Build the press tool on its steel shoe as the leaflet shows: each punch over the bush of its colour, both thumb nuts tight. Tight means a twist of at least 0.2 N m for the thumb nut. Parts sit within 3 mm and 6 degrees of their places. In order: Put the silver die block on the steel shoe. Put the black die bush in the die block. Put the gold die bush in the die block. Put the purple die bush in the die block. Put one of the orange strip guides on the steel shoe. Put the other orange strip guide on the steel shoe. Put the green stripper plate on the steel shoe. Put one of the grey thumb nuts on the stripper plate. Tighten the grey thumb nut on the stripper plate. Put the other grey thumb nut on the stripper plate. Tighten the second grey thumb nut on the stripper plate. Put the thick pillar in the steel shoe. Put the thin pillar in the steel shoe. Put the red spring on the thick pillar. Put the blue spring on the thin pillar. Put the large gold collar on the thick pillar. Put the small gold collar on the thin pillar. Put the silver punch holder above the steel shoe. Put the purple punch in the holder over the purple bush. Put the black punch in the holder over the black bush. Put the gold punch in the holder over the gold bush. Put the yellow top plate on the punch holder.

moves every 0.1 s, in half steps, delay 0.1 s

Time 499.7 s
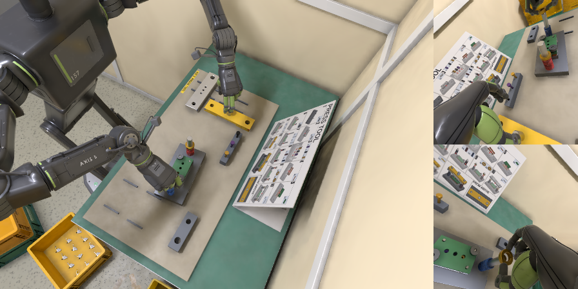C562 R478705326500600500585500448015t517526606i518567608m506545565r490542558l478541552e399636291 L523705407500600500468500595070t515496624i524411626m507411625r490460566l479460559e489639499

hold
R496500500
R495502498
R495504498
hold
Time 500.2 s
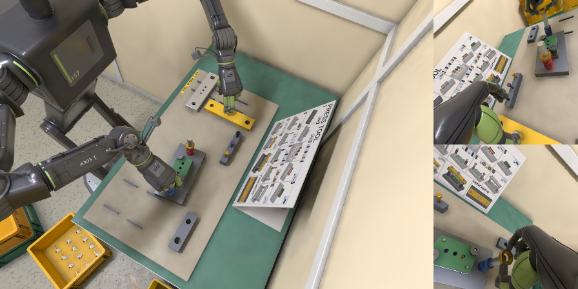C562 R478705325500600500585500448014t517526606i518567608m506545565r490542558l478541552e399636291 L523705407500600500468500595070t515496624i524411626m507411625r490460566l479460559e489639499

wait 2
R498500501
hold
R496502502
R496502502
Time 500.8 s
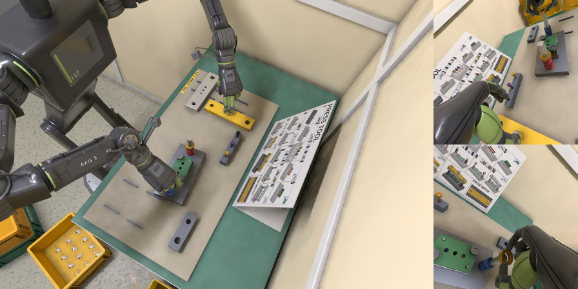C562 R478706325500600500585500448014t517526606i518567608m506545565r490542558l478541552e399637290 L523705407500600500468500595070t515496624i524411626m507411625r490460566l479460559e489639499

R497504499
R497504499
R497504499
R498502501
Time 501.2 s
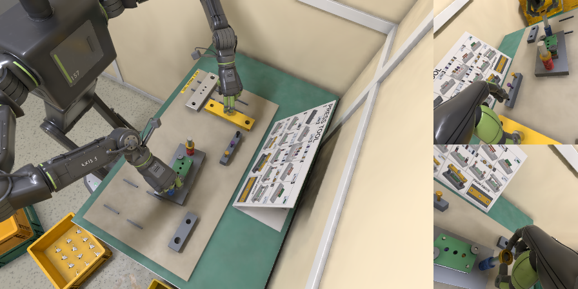C562 R478707325500600500585500448014t517526606i518567608m506545565r490542558l478541552e399637290 L523705407500600500468500595070t515496624i524411626m507411625r490460566l479460559e489639499

R498502501
R498502501
R498502501
R498502501
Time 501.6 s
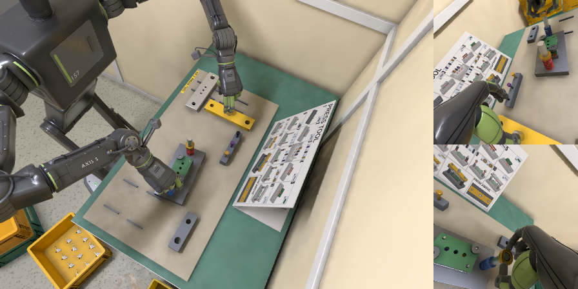C562 R478708325500600500585500448014t517526606i518567608m506545565r490542558l478541552e399638290 L523705407500600500468500595070t515496624i524411626m507411625r490460566l479460559e489639499

R498502501
R498502501
hold
hold
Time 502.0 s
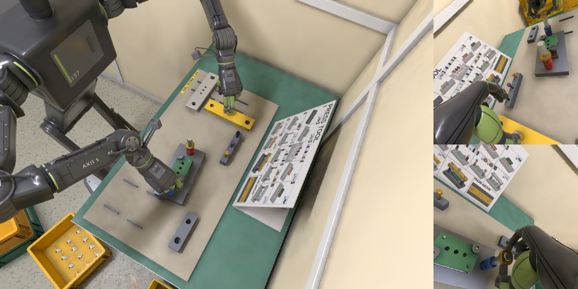C562 R478709326500600500585500448014t517526606i518567608m506545565r490542558l478541552e400639291 L523705407500600500468500595070t515496624i524411626m507411625r490460566l479460559e489639499

hold
R498502501
R498508501
R497510499
R497508499
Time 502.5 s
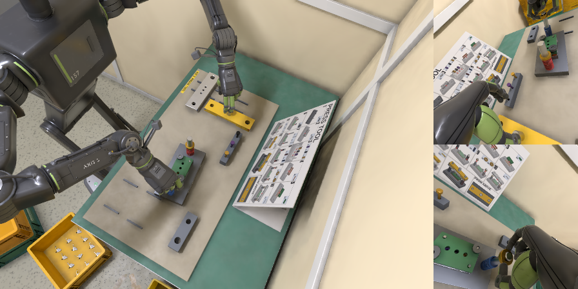C562 R478710326500600500585500448014t517526606i518567608m506545565r490542558l478541552e400639291 L523705407500600500468500595070t515496624i524411626m507411625r490460566l479460559e489639499

hold
hold
hold
R498498501t500501500i500497499
Rt499500500i500499500
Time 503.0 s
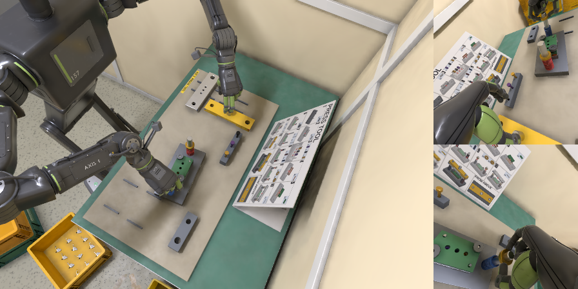C562 R478712326500600500585500448015t517526606i518567608m506545565r490542558l478541552e400640291 L523705407500600500468500595070t515496624i524411626m507411625r490460566l479460559e489639499

Rt500498500i500502500
Rt500495501i500504500
Rt499492501i499508499m500499502r500500502l500500502
Rt499494499m500499505r500499504l500498504
